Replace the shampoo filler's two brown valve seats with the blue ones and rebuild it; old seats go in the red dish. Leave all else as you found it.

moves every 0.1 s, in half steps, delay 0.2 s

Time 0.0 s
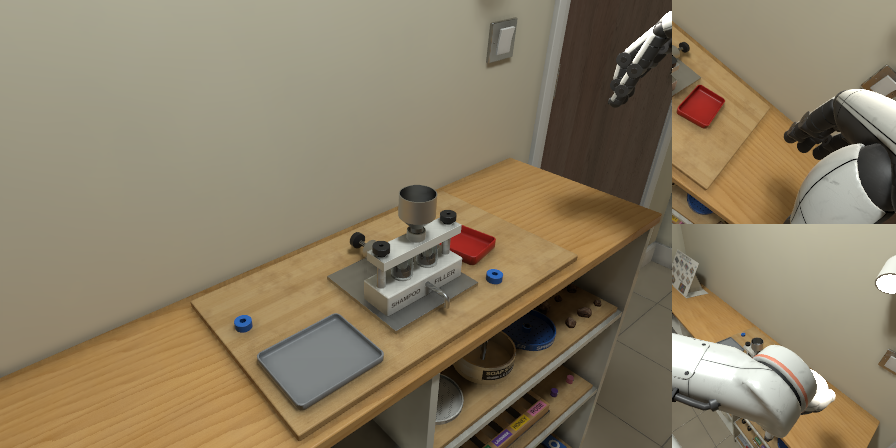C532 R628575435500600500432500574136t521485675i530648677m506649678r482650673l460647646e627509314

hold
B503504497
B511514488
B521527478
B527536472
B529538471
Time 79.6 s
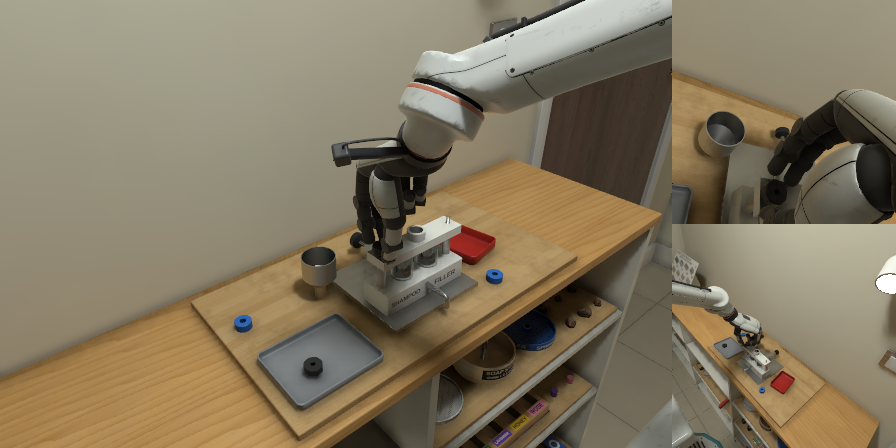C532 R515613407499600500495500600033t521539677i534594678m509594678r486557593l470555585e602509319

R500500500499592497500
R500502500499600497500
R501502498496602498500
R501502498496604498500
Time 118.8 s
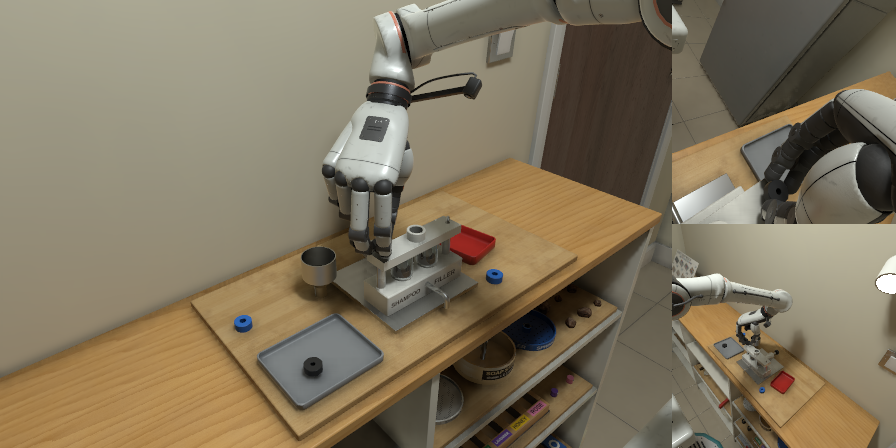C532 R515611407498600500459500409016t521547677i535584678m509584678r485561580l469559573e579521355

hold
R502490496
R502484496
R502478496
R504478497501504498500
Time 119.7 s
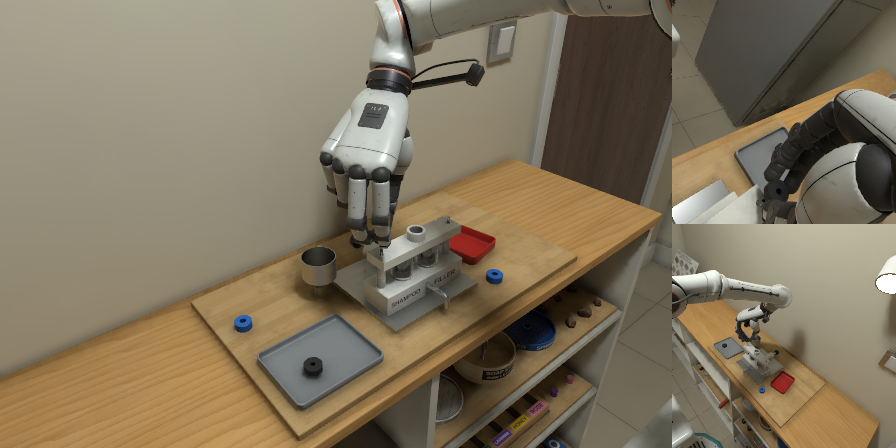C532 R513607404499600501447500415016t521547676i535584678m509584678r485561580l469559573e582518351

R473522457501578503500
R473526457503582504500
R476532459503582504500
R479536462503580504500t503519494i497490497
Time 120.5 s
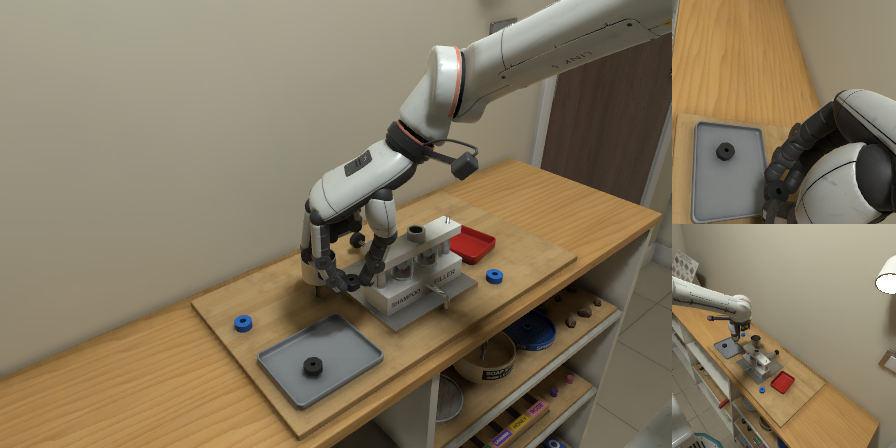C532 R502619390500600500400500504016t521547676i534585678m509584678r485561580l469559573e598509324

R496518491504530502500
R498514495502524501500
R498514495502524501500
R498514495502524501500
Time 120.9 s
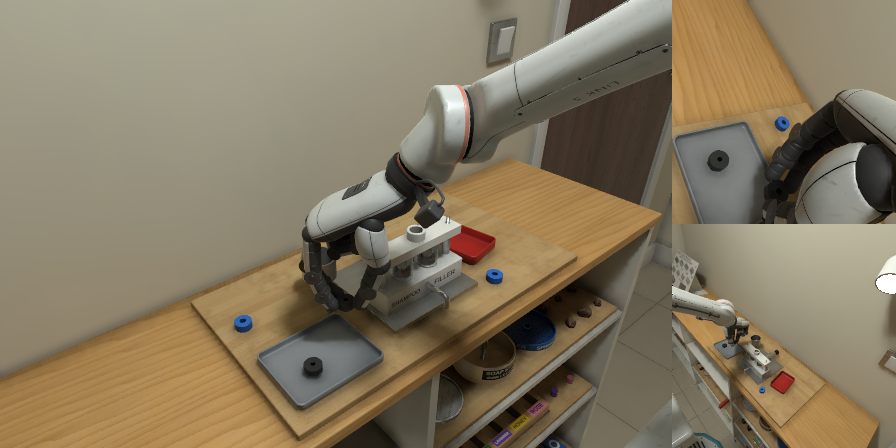C532 R501624388500600501406500533016t521547676i534585678m509584678r485561580l469559573e601509321

R498514495502522501500
R498516495500522500500
R500516496500522500500
R501514498500522500500
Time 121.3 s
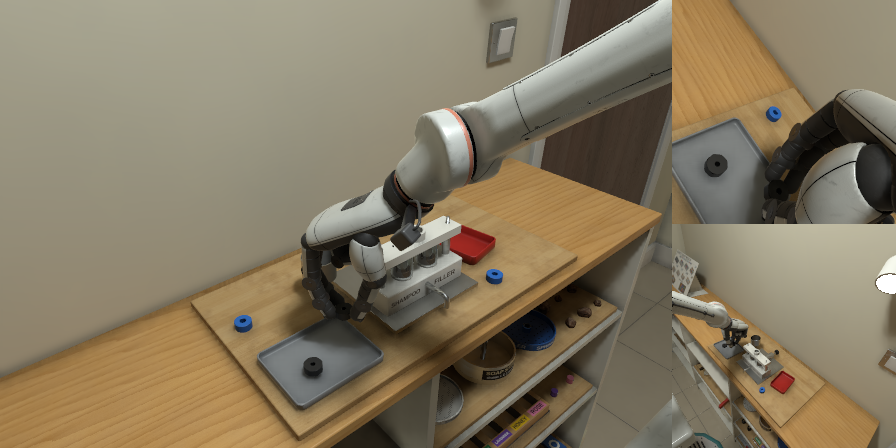C532 R500628386500600501414499552016t521547676i534585678m509584678r485561580l469559573e601509320

R501512498502522501500
R499512497502520501500
R499512497500520500500
R502512501501520498500
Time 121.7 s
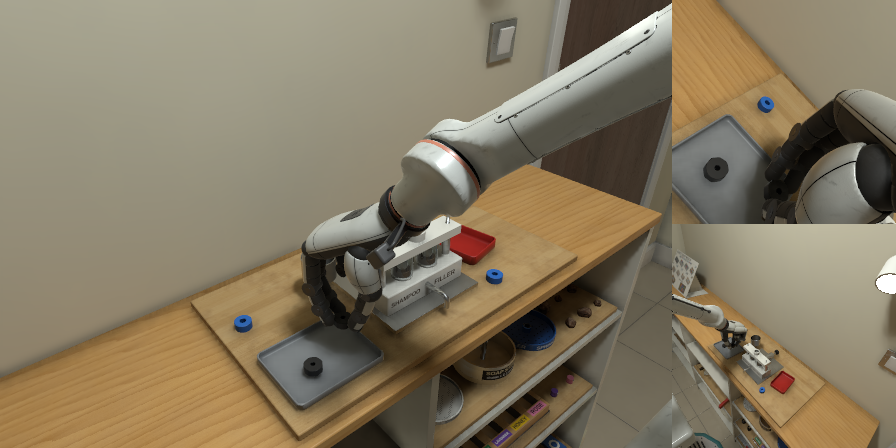C532 R499631385499600502424499564016t521547676i534585678m509584678r485561580l469559573e600509320

R502514501501520498500
R502510501502516501500
hold
R502498501
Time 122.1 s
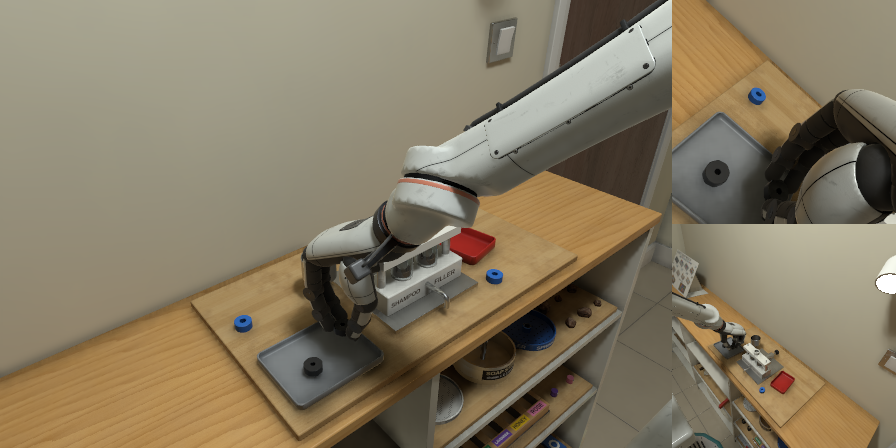C532 R499634385500600502433499575016t521547676i534585678m509584678r485561580l469559573e597509321

hold
hold
hold
R503510499
R502520496
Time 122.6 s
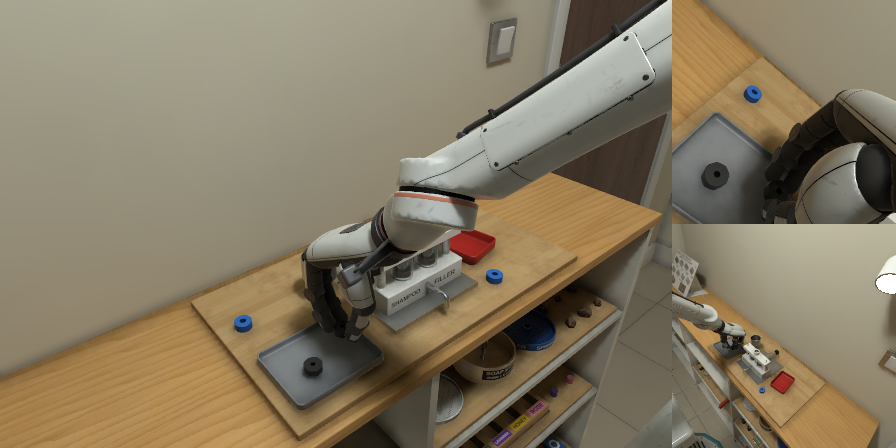C532 R499634386500600502434498575016t521547676i534585678m509584678r485561580l469559573e597509321

R502524496
R501518498502500501500
R502510501
R502506501
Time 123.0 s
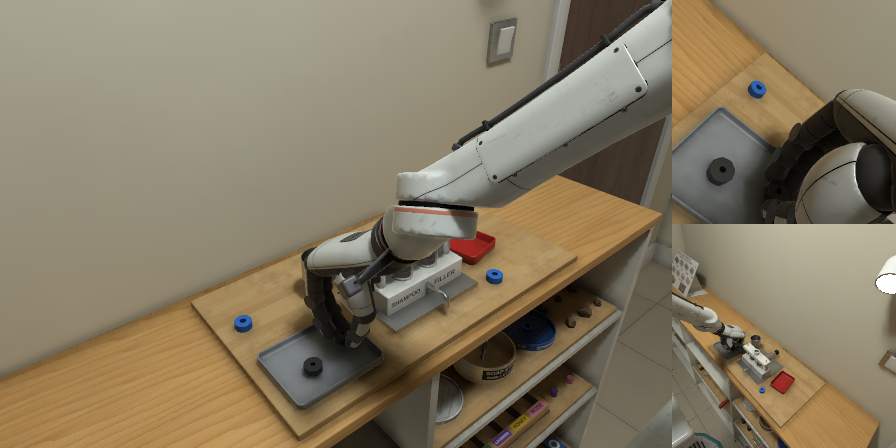C532 R499638385500600502434498575016t521547676i534585678m509584678r485561580l469559573e595509323

Ri498488496
hold
hold
Rt501509497i498494498m500496498
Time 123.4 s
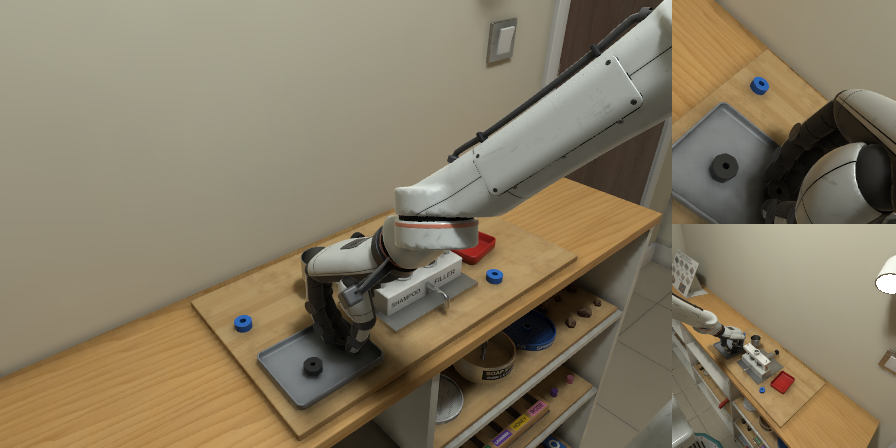C532 R499640385500600503434498575016t521547676i534584678m509584678r485561580l469559573e594509323

R502498501500502500500t501500500i499500500m500499500
Rt500499500i500501500m500501500
R502498501500498500500t500499500i500502500m500502500
Rt500499500i500502500m500503500
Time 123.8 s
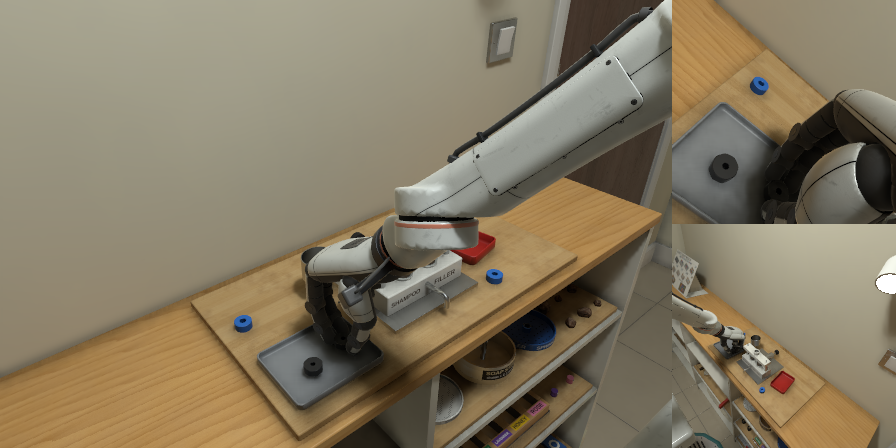C532 R499640385500600503434498575019t521545677i534586679m508585678r485561580l469559573e594509323

R503496499t500498500i500503500m500503500
R501492498t500492500i500510500m500509500r500499502l501498503
R501484498t500487500i500514499m500514500r500497509l501497505
R502474501t500484500i499516499m500516500r500499507l501497508
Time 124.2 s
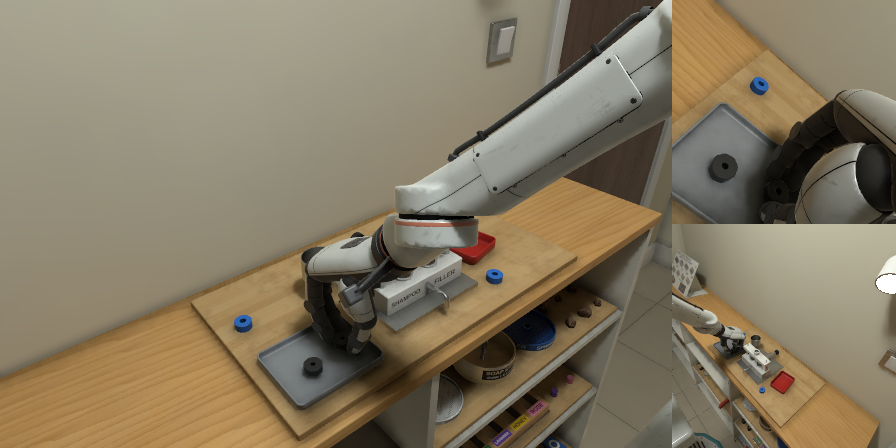C532 R499639385500600503434498575027t521542677i534590679m508590678r485561580l469559573e594509323

R504464502t500490500r500499504l500499505
R505454503499502502500t500495500i500505500r500500503l501500503
R510442507r500500503l501500502
R522432523498504499500r500500503l501500502
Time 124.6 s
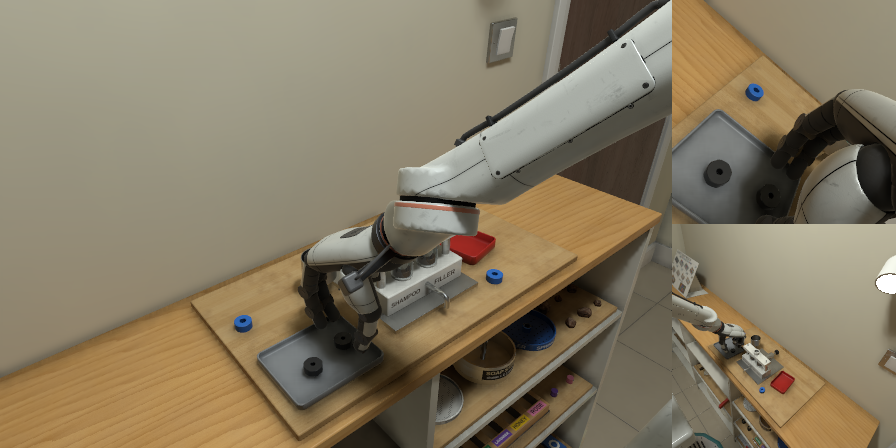C532 R499633385500600503434498575056t521528677i533606678m509605678r486559587l469556580e599509320

R534428535498504499500r500500503l500500503
R543432547498504499500
R553440554r500499502l501500502
R558452562500504500500r500499502
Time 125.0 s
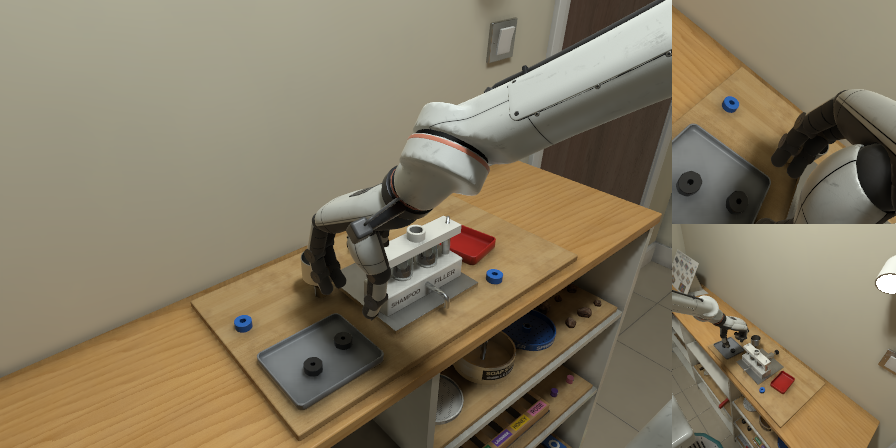C532 R506616392499600502436498577058t521527677i534606678m509606678r486558592l469556584e608509315

R563460566500504500500
R563470566501504498500
R563478566501504498500
R556490558501504498500
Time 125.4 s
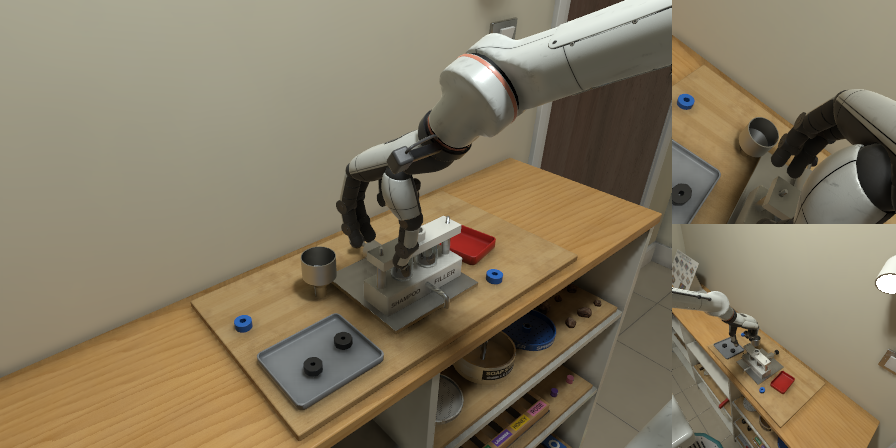C532 R517608404498600501438498579058t521527677i534606678m509606678r486557593l470556585e610509311

R545498548
R529508531501502498500
R517512515
R508508506
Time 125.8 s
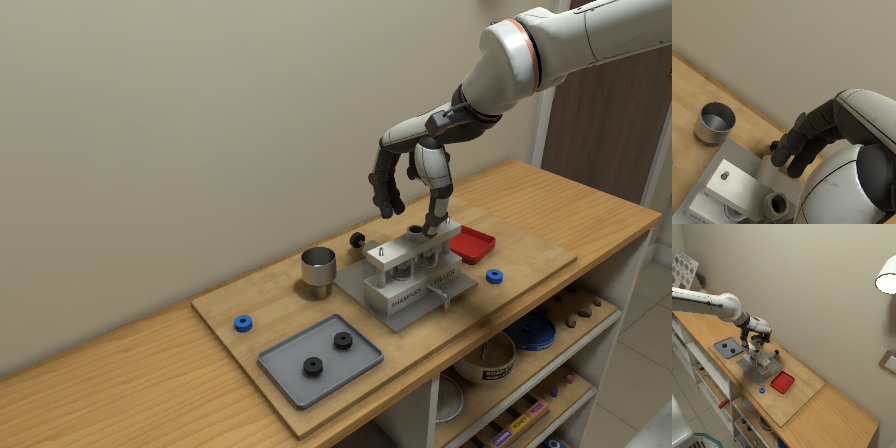C532 R529607416499600501440498580058t521527677i534606678m509606678r486557593l470556585e608509312

hold
hold
hold
R501522498t500505500i500496500m500495500
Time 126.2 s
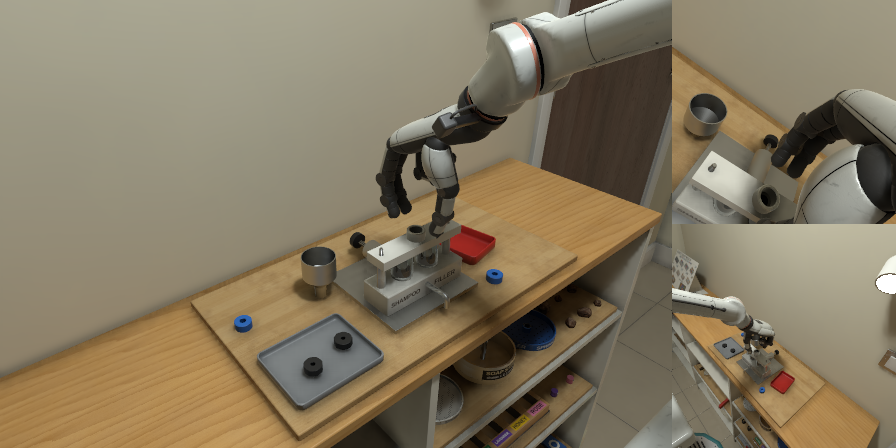C532 R530608417499600501440498580058t521527677i534606678m509606678r486557593l470556585e608509312

R500542500500502500500
R500546500t500505500i500496500m500495500
R500534500t500504500i500496500m500495500
R503520499t500504500i500496500m500495500
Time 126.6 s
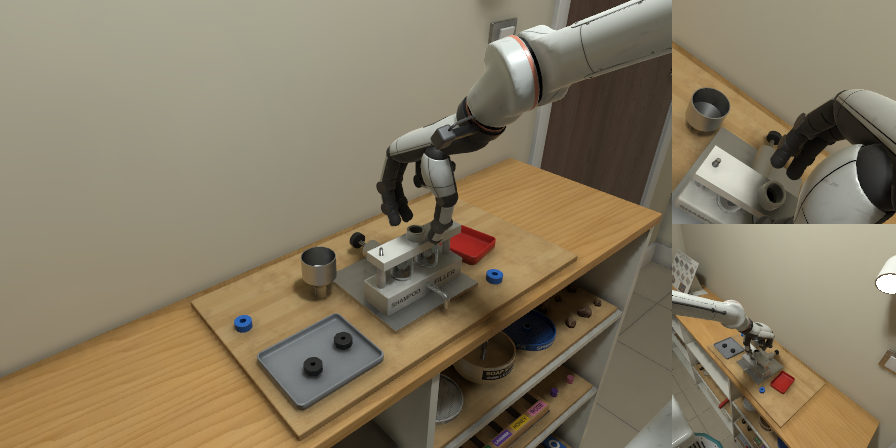C532 R529615417499600501441499581049t521532677i534602678m508601678r486557593l470556585e606509315

R503510499t500504500i500496500m500495500
R501504498t500504500i500496500m500495500
R501502498t500505500i500496500m501500500
Rt500501500i500496500
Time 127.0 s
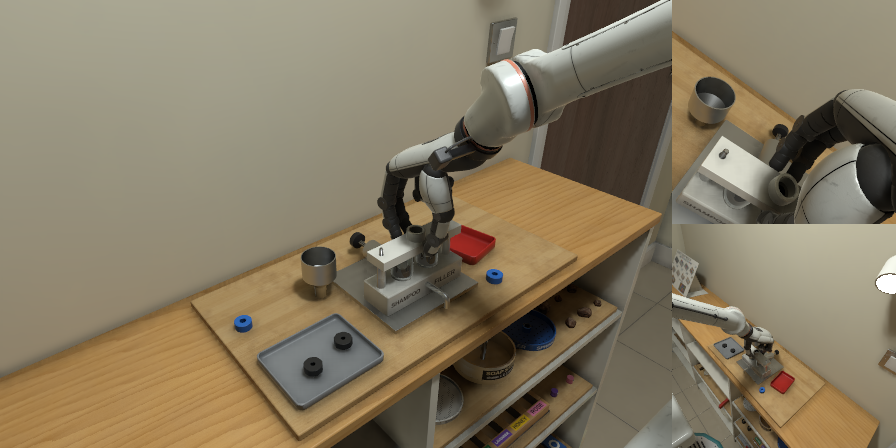C532 R529618417499600501441498581040t521536677i534598678m508596678r486557593l470556585e605509316

Ri500500501
Rt501509498i499497499m499494498r500500499l500500499
Rt501519495i499492498m499490497r500500496l500500496
Rt502526493i498488497m499487496l501500496
Rr500500496l501501496
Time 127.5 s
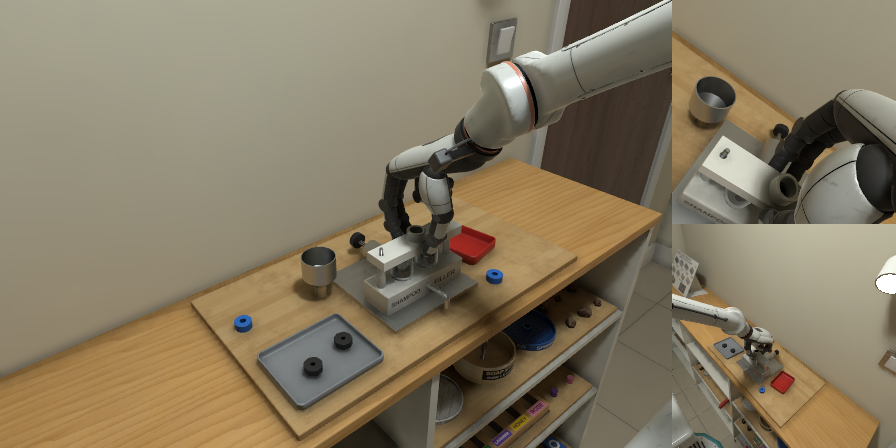C532 R529618417499600501441498581035t521539676i534595678m509595678r486557591l470556582e605509316

Rm500487496r500500496l501501496
R502496501i499488497r500501496
R502492501r500501496l500501497
R500484500r500501496l500501497
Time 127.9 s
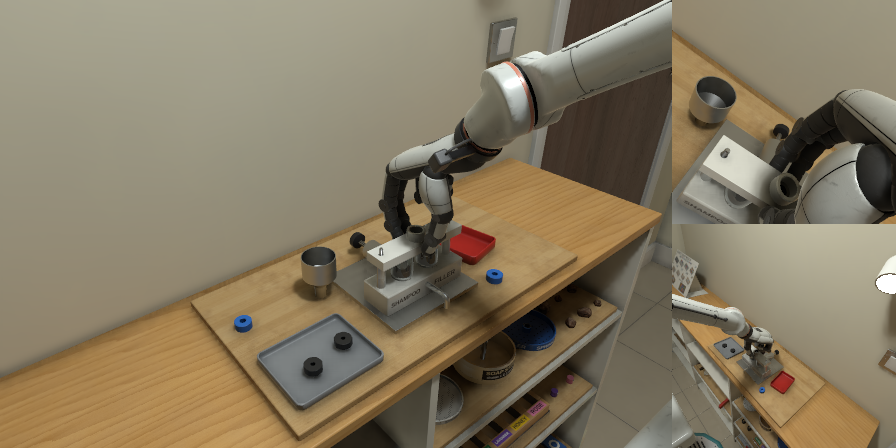C532 R529618417499600501441498581034t521539676i533595678m509595678r486557586l470557578e605509316

R500478500
R503472499i498489497r500501496l500501497
R503464499
R502458501
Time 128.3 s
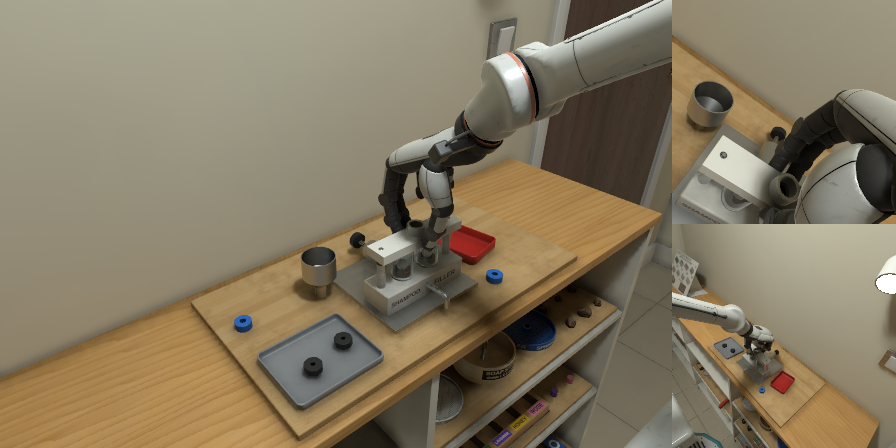C532 R530613417499600501441498581034t521539677i534595678m509595678r486559582l469558574e606509314

R500460504r499502498l500501499
R500476527
R502498553
R502524575
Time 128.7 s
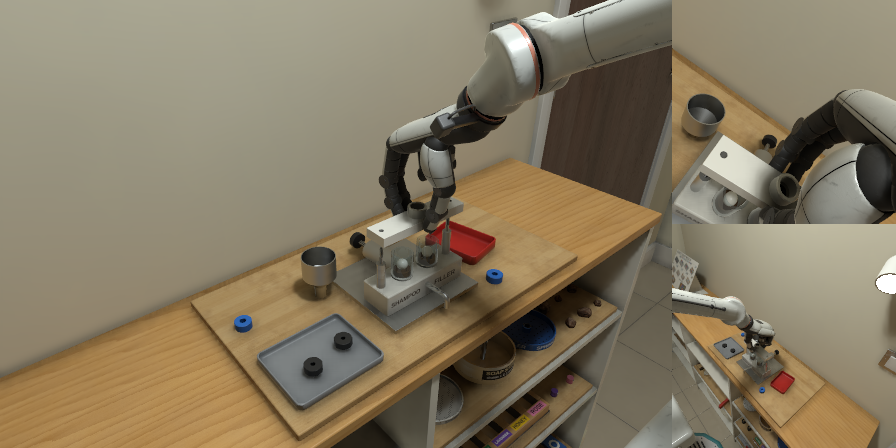C532 R529607421499600502441498581034t521539677i533595678m509595678r486560580l469560573e607509313

R501538586
R501548590
R501552586502500501500
R502552584
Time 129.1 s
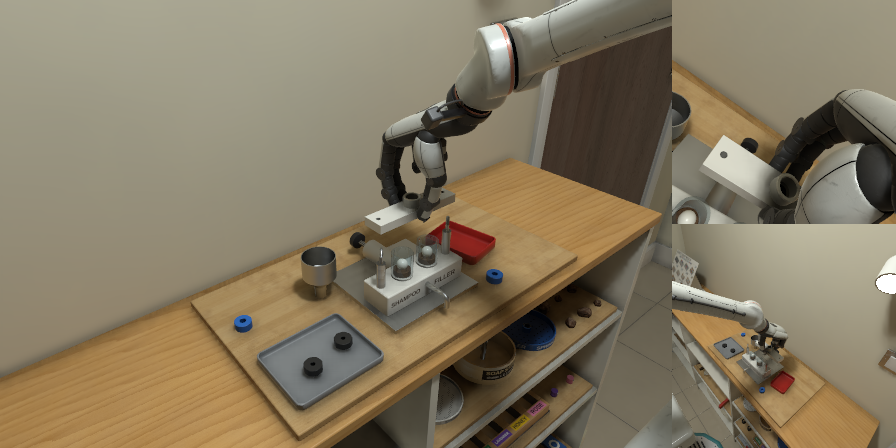C532 R529616440500600500441500581034t521539677i533595678m509595678r486560579l469560573e598509330

R502554584
R503554582
R502554580504500502500
R500548570
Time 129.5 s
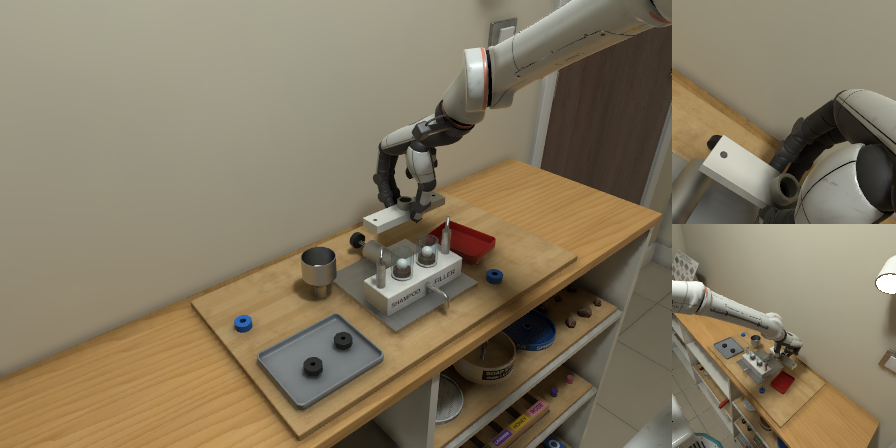C532 R530628458500600500440500580034t521539677i533595678m509595678r486560579l469560573e590515348

R500540552
R501528532
R502518519
R501516507
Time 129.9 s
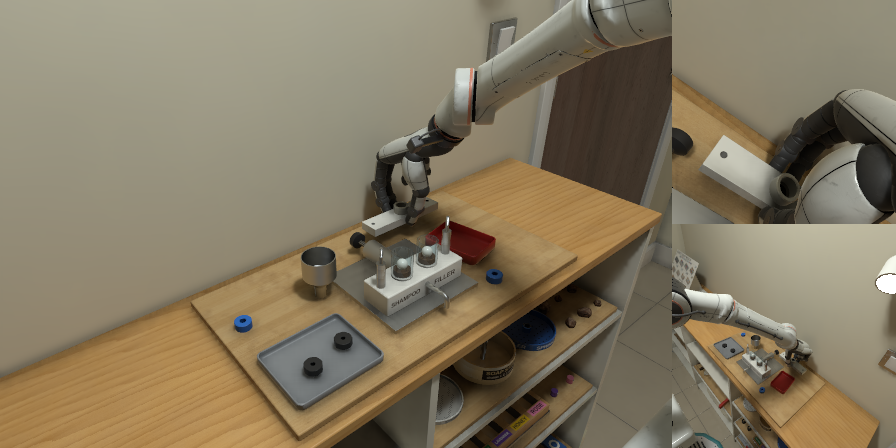C532 R530636468500600500440500580034t521539677i533595678m509595678r486560579l469560573e587521361

R500518500
R499516497
R501510498
hold
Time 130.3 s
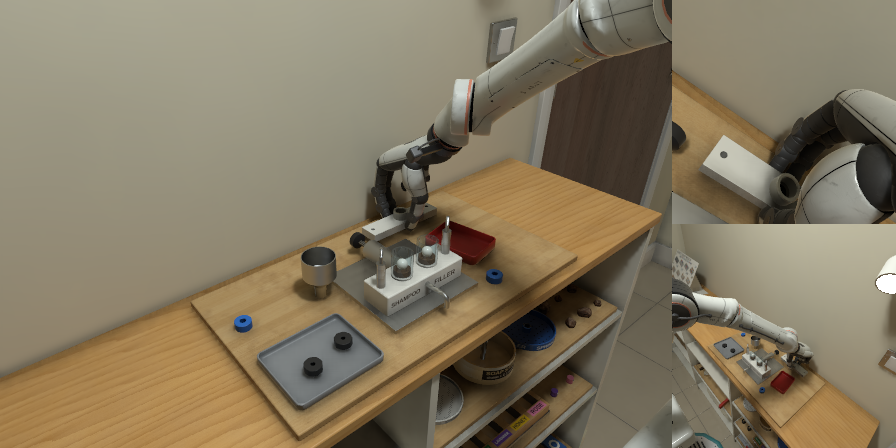C532 R530641470499600501441499580034t521539677i533595678m509594678r486560579l469560573e586523363

hold
hold
Rt500512497i499494498m499494498
R501500498500502500500t501500500i500499500m500499500
Rt500499500i500501500m500501500
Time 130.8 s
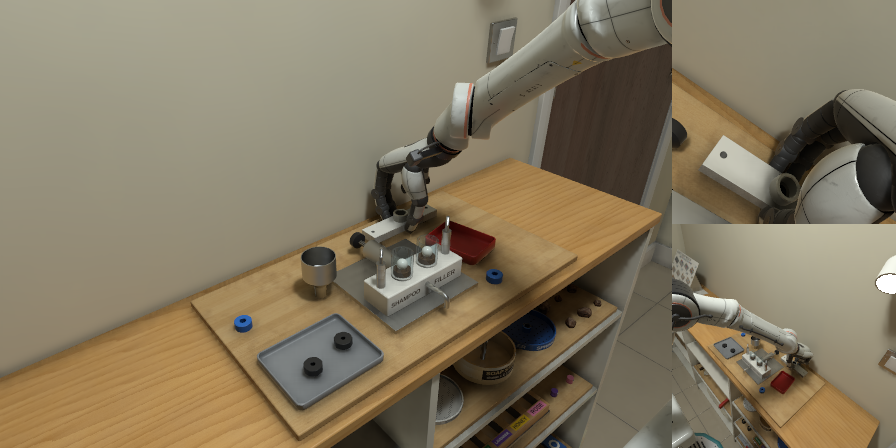C532 R530641470499600501441498581035t521538677i533595678m509595678r486560579l469560573e586523363

Rt500499500i500502500m500502500
R501500498500498500500t500499500i500502500m500502500
R501498498t500498500i500503500m500503500
R501492498t500491500i500508500m500508500r500500504l501497503
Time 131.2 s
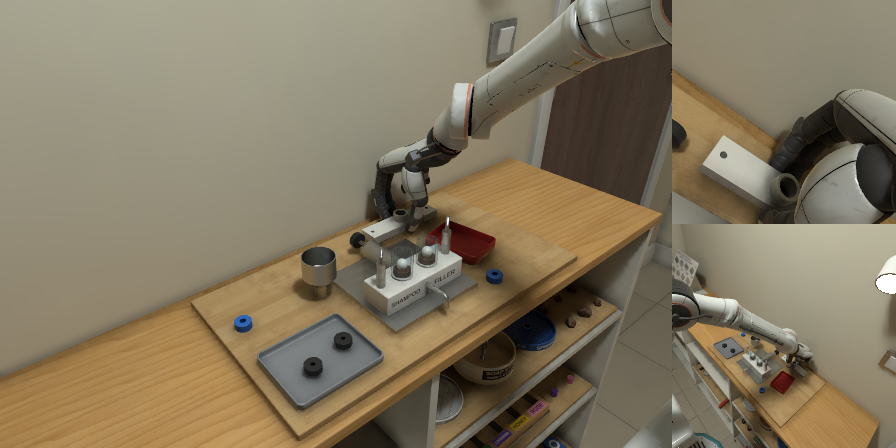C532 R530641470499600501441498581039t522537677i533597678m509597678r486560579l469560573e586523363

R501486498t500490500i500507500m500507500r500498505l500498504
R501476498t500494500i500504500m500504500r500498510l501497508
R501468498t500499500r500498507l501499505
R500456500r500500505
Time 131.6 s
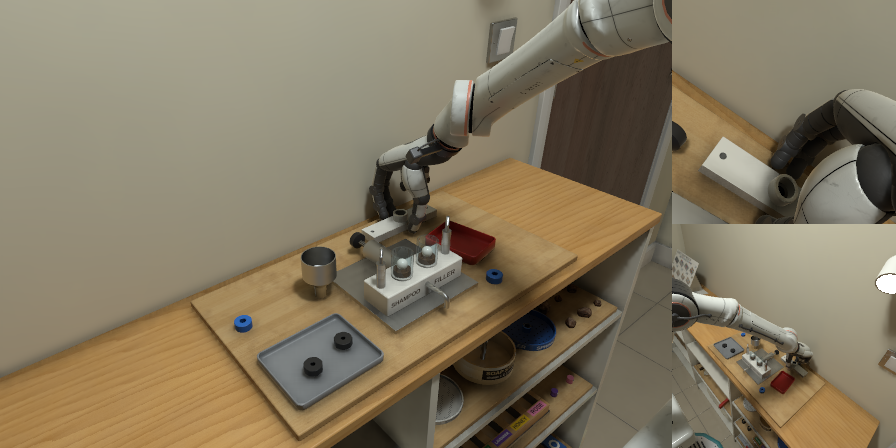C532 R530638469499600501441498580055t521528677i533604678m509604678r486558585l469557577e586522362

R502446496r500500503l501500502
R505444478r500500503l500500502
R507444456l500500502
R508448437r500499502l500500502
